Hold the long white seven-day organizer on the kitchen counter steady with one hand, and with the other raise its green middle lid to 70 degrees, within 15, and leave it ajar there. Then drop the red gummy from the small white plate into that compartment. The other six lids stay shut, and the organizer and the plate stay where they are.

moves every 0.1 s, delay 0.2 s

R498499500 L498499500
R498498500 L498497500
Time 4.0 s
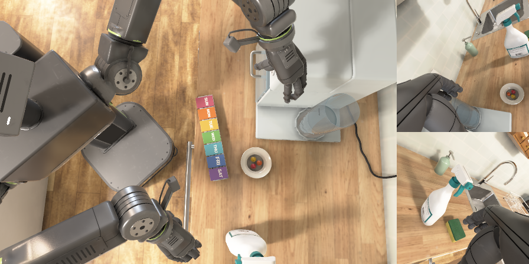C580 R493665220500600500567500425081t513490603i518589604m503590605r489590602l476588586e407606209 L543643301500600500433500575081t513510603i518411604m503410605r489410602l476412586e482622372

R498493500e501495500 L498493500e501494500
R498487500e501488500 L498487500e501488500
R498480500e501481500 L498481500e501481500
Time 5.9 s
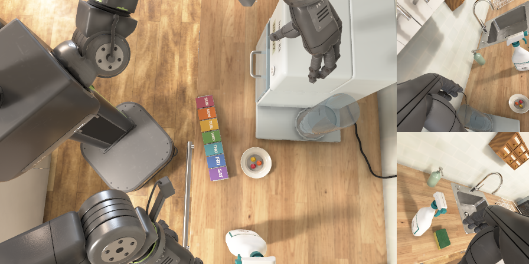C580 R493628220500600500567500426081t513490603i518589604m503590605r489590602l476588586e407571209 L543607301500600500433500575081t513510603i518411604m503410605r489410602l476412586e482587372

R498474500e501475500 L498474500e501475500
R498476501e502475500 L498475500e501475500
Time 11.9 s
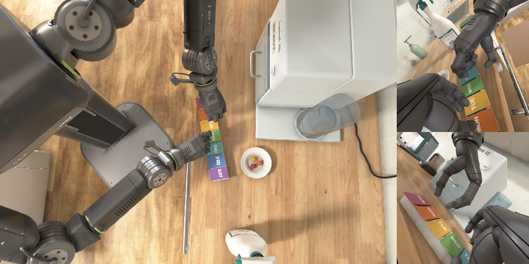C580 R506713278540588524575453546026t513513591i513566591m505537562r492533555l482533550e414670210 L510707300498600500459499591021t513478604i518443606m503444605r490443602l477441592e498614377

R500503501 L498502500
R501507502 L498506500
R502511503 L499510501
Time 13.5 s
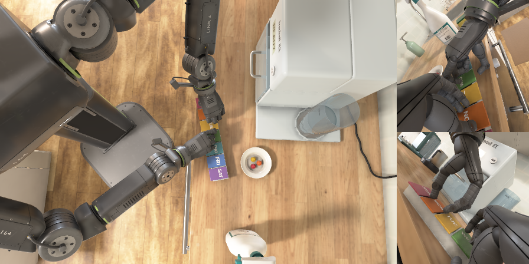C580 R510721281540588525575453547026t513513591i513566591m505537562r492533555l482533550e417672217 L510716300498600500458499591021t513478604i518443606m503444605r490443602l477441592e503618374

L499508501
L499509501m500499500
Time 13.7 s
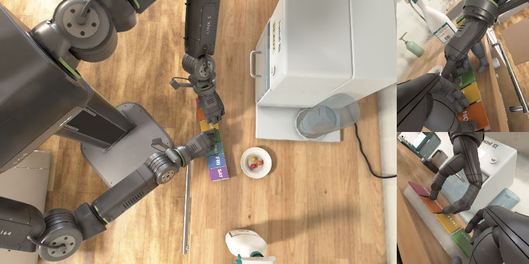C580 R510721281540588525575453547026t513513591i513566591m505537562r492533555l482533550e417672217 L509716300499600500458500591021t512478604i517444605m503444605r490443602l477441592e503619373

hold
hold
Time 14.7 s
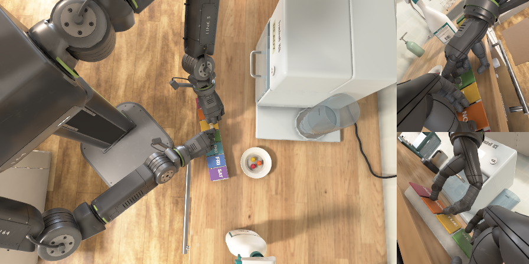C580 R510721281540588525575453547026t513513591i513566591m505537562r492533555l482533550e418672217 L509716300499600500458500591021t512477604i518444605m504444605r490443602l477441592e503619373

R508500504 L500505501t502501501
R509499504 Lm499498501
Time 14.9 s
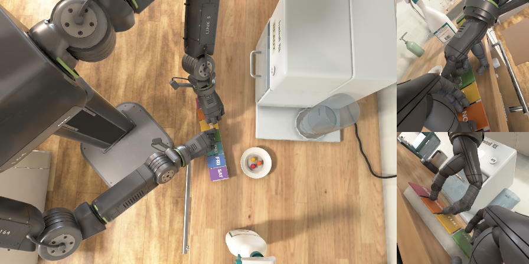C580 R510721282540588525575453546026t513513591i513566591m505537562r492533555l482533550e418672218 L509716300499600500458500591021t512477604i518444605m504444605r490443602l477441592e503619373

R507498503
R505495502
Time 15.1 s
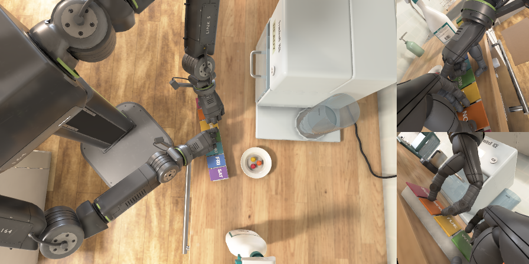C580 R513721282540588525575453546026t513513591i513566591m505537562r492533555l482533550e420671219 L509716300499600500459500591021t512477605i519444605m503443605r490443602l477441592e503619373

R502493501 Lt502502501i500497501m500498501
R501491501
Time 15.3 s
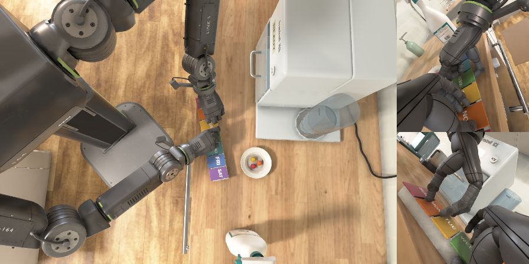C580 R513720283540588525575453546026t513512591i513566591m505537562r492533555l482533550e421670220 L509716300499600500459500591021t513477605i519444605m503443605r490443602l477441592e503619373

R501488500 Li499497500
R503482500t500502499 L499506501
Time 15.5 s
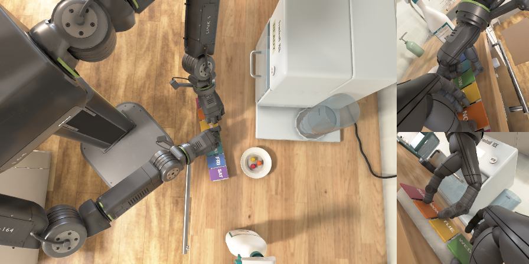C580 R513719283540588525575453546027t513511591i513566591m505537562r492533555l482533550e421670219 L509716300499600500459499591021t513477605i519444605m503443605r490443602l477441592e503619373

R504477501 Lt502503500
R507479501
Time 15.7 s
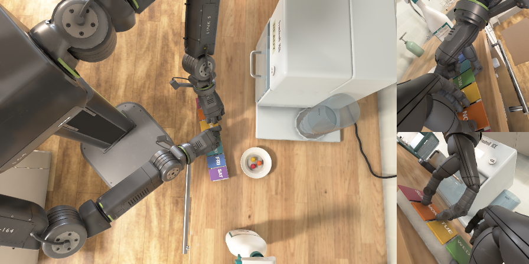C580 R514717283540588525575452546027t514511591i513566591m505537562r492533555l482533550e421669218 L509716300499600500459499591021t512477605i518443605m503443605r490443602l477441592e503618373

R509481502
R510483501
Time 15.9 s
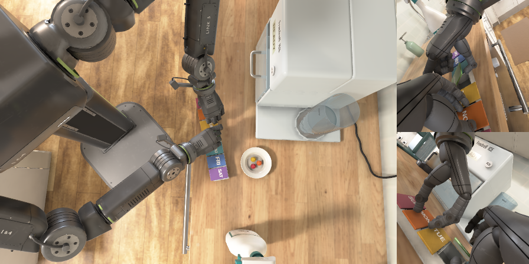C580 R515713283540588525575453546026t513513591i513566591m505537562r492533555l482533550e423668218 L509716300499600500459499591022t512477604i518443605m503443605r490443602l477441592e503619373

R509486502 Lt502501501
R508489502 Lt501500500i500499500m500499500
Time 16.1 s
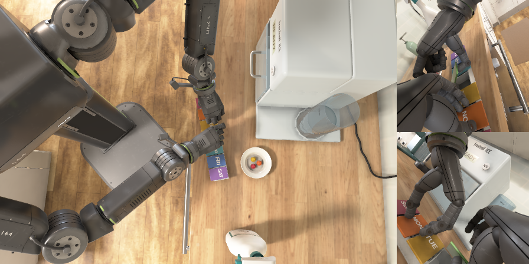C580 R517709283540588525575453546025t513513590i513566591m505537562r492533555l482533550e425665217 L509716300499600500459500591022t512477604i518443605m503443605r490443602l477441592e503619373

R507492501 L499506501
R506495501
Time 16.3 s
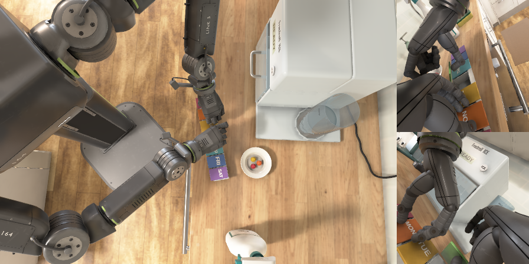C580 R519707284540588525575453546025t513513590i513566591m505537562r492533555l482533550e426664217 L509716300499600500459500591022t512477604i518442605m503443605r490443602l477441592e503619373

R506496501 Lm500500501
R505496501
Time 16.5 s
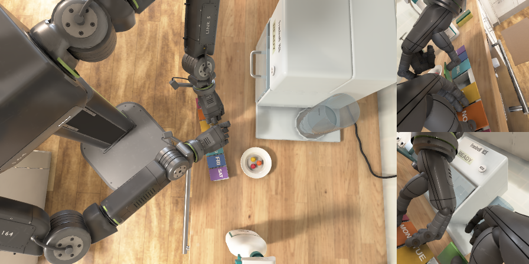C580 R520707284540588525575453546025t513513590i513566591m505537562r492533555l482533550e427663217 L509716300499600500459500591022t512477604i518442604m503443604r490443602l477441592e503619373

hold
R499497500 L500506501
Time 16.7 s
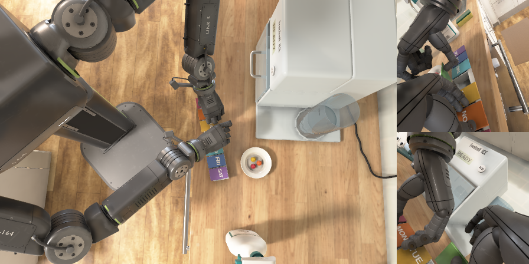C580 R521706284540588525575453546025t513513590i513566591m505537562r492533555l482533550e428662218 L509716300499600500459500591022t512477604i518443604m503443604r490443602l477441592e503619373

R495497499
R489497498
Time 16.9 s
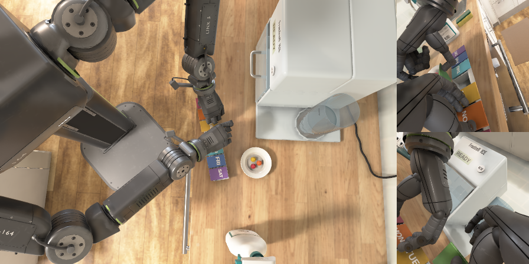C580 R521705284540588525575453546025t513513590i513566591m505537562r492533555l482533550e429661218 L509716300499600500459500591022t512477604i518443604m503443604r490443602l477441592e503619373

R485497497
R485497497
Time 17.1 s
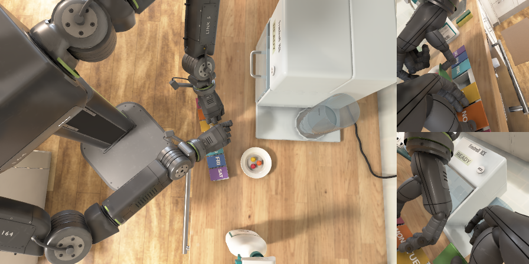C580 R519705284540588525575453546025t513513590i513566591m505537562r492533555l482533550e427662217 L509716300499600500459500591022t512477604i518443604m503443604r490443602l477441592e503619373

R488497498
hold
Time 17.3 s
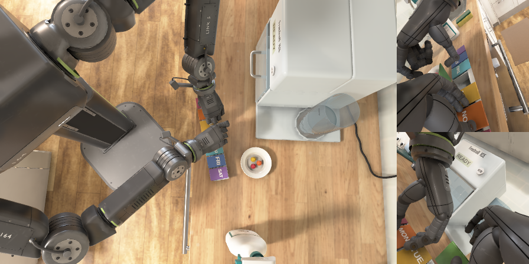C580 R517704283540588525575453546025t513513590i513566591m505537562r492533555l482533550e425664215 L509716300499600500459500591022t512478604i518443604m503443604r490443602l477441592e503619373

R497499500
hold
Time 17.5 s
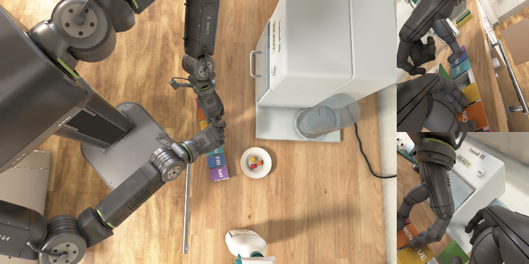C580 R515704283540588525575453546025t513513590i513566591m505537562r492533555l482533550e424664214 L509716300499600500459500591022t512477604i518443604m503443604r490443602l477441592e503619373

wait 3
R500500500
R501501500
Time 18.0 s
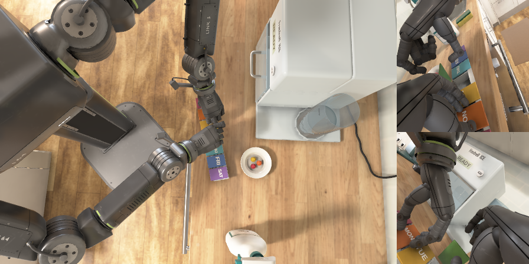C580 R515704283540588525575453546025t513513590i513566591m505537562r492533555l482533550e424664214 L509716300499600500459500591022t512477604i518443604m503443604r490443602l477441592e503619373

hold
hold
hold
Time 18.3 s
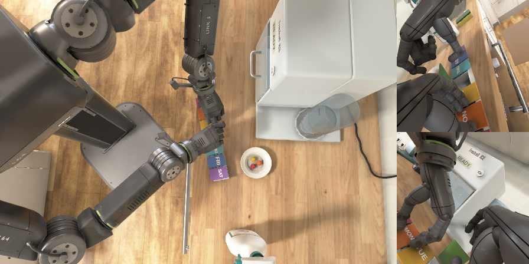C580 R515704283540588525575453546025t513513590i513566591m505537562r492533555l482533550e424664214 L509716300499600500459500591022t512477604i518443604m503443604r490443602l477441592e503619373

R497498499 Li500500501
R494496498 Lt501500501r500499500
R488493494 L500505501t501502501i500499501m500498501r500498500l500499500
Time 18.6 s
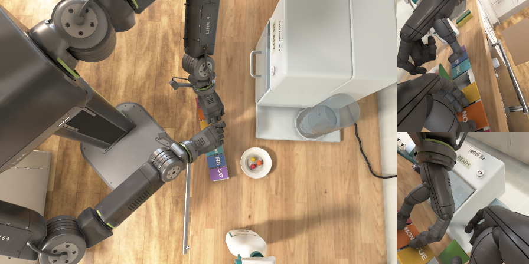C580 R515704283540588525575453546025t513513590i513566591m505537562r492533555l482533550e424664214 L509716300499600500459500591022t512478604i518443604m503443604r490443602l477441592e503619373

R485490488 L499504501t501502501i500498501l500498500
R484487479 L500502501t501503501
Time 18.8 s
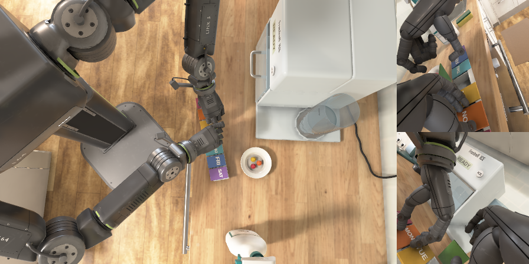C580 R513703282540588525575453546025t513513590i513566591m505537562r492533555l482533550e423665213 L509716300499600500459500591022t512477604i518443605m503443605r490442602l477440592e503619373

R485485470 L500501501t501504501m500497501r500499500e505498497
R486484464 L500500501i500497501
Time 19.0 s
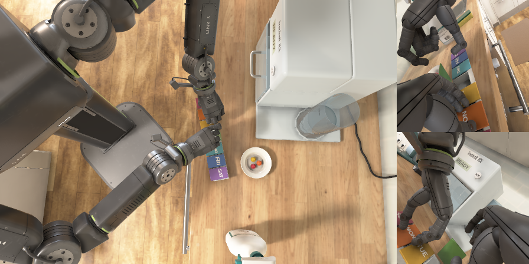C580 R511701279540588525575453546025t513513590i513566591m505537562r492533555l482533550e420664209 L509716300498600500458500591022t512477604i518443605m503443605r490441602l477439592e503619373

R487483460 L499499500t500505500
R488482458 L499498500t500504500i500497500m501497500
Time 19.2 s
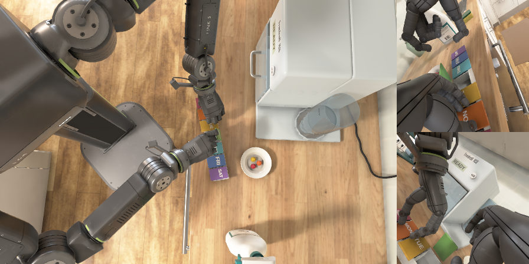C580 R508698273540588525575453546025t513513590i513566591m505537562r492533555l482533550e417662203 L510716300498600500459499591024t513479605i518442605m503442605r490441602l477439592e503618373

R488482457 L498496500t500502500m501498500
R489482457 L498495500t500499500
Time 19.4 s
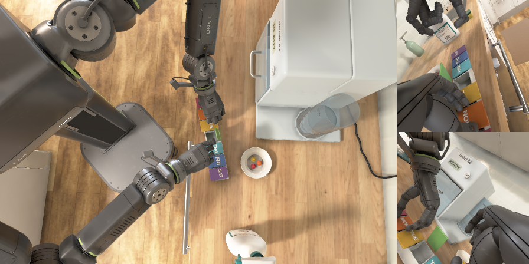C580 R506695266540588525575453546025t513513590i513566591m505537562r492533555l482533550e415658196 L510716300498600500458499591028t513482605i518441606m503441605r490441602l477439592e503618373

R488483457 L498493501i500501500m500501500
R488483457 L499491503t500498500
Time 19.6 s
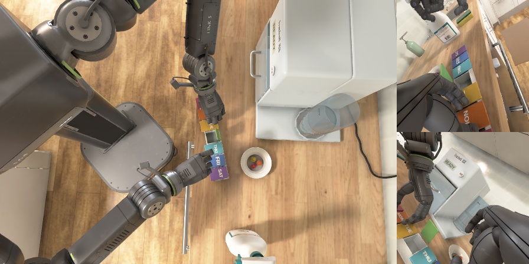C580 R504691257540588525575453546025t513513590i513566591m505537562r492533555l482533550e412653190 L510715300498600500459499591030t513482605i518440605m504440605r490441602l477439592e503617373

R488482457 L500487505500499500500
R489482457 L507484504500496500500
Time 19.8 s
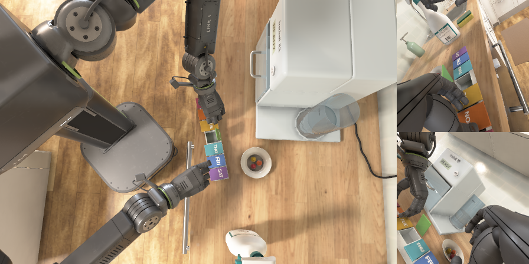C580 R503689251540588525575453546025t513513590i513566591m505537562r492533555l482533550e409647185 L510714300498600500458499591028t513481605i518440605m504440605r490441602l477439592e502616374

R489483458 L516482502500492500500
R490485462 L531483494500488500500
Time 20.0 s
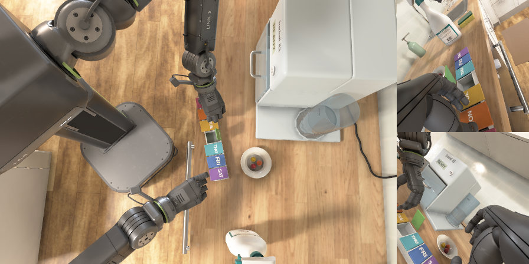C580 R500685242540588525575453546025t513513590i513566591m505537562r492533555l482533550e407640181 L511710301498600500456499590027t513480605i518441605m504441605r490441602l477439592e500614376

R491487468 L543485485500485499500
R493491478 L550488474501484499500
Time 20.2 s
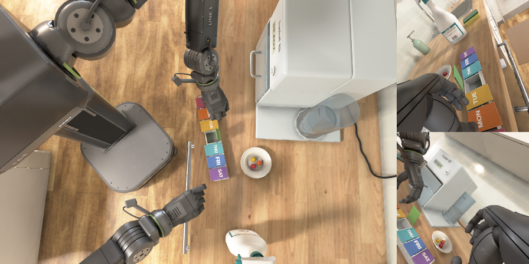C580 R499683237540588525575453546025t513513590i513566591m505537562r492533555l482533550e405632177 L515708301498600500451499587027t513480605i518441605m504441605r490441602l477439592e500613376

R496494486 L551491465501484499500
L548494457500484499500
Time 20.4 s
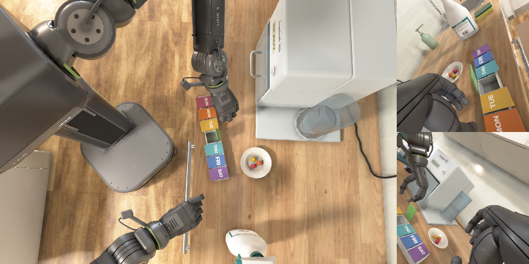C580 R498681231540588525575453546025t513513590i513566591m505537562r492533555l482533550e404626176 L526706296498600501441499581027t513480605i518441605m504441605r490441602l477439592e503614373

R498499498 L543496451500485499500
L536499446500485499500
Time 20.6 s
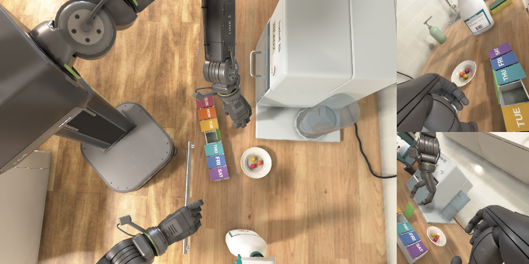C580 R498681230540588525575453546025t513513590i513566591m505537562r492533555l482533550e403624175 L532705290498600501436498577027t513480605i518441605m504441605r490441602l477439592e508617368

L530503444500485499500
L521507446500485498500
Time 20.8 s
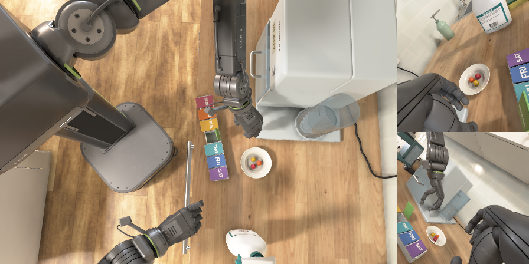C580 R498681230540588525575453546025t513513590i513566591m505537562r492533555l482533550e403624175 L539705281498600501429498571027t513480605i518441605m504441605r490440602l477439592e514621361

L514510452500486498500
L507513462500489498500
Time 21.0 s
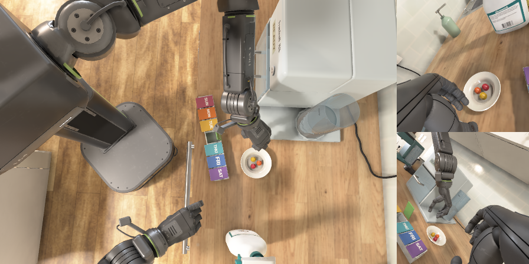C580 R498681230540588525575453546025t513513590i513566591m505537562r492533555l482533550e403624175 L544706272498600501423498564027t513480605i518441605m504441605r490440602l477439592e519625353

L503513473500492498500
L501511484500495499500
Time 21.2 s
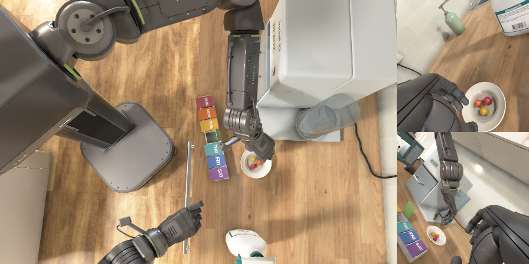C580 R498681230540588525575453546025t513513590i513566591m505537562r492533555l482533550e403624175 L546708264499600501419498558027t513480605i518441605m504441605r490440602l477439592e522629345

L499507492
L499504497
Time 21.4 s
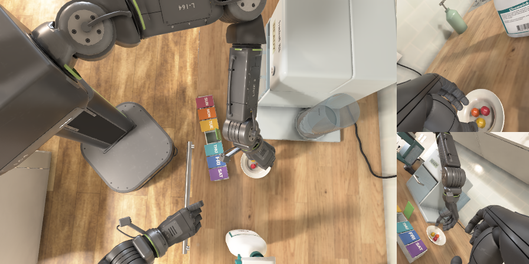C580 R498681230540588525575453546025t513513590i513566591m505537562r492533555l482533550e403624175 L546711261499600501416499555027t513480605i518441605m504441605r490440602l477439592e523631341

hold
hold
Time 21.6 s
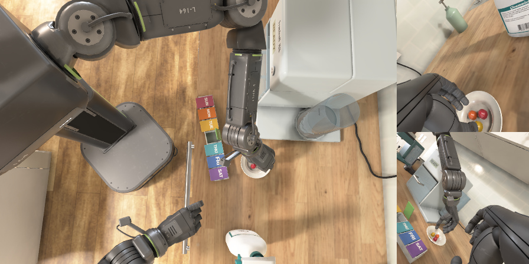C580 R498681230540588525575453546025t513513590i513566591m505537562r492533555l482533550e403624175 L546712260499600501416499554027t513480605i518441605m504441605r490440602l477439592e523632340

hold
hold
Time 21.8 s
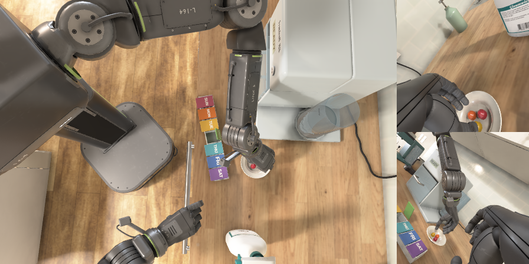C580 R498681230540588525575453546025t513513590i513566591m505537562r492533555l482533550e403624175 L546712260499600501416499554027t513480605i518441605m504441605r490440602l477439592e523632340

hold
hold
R497499501
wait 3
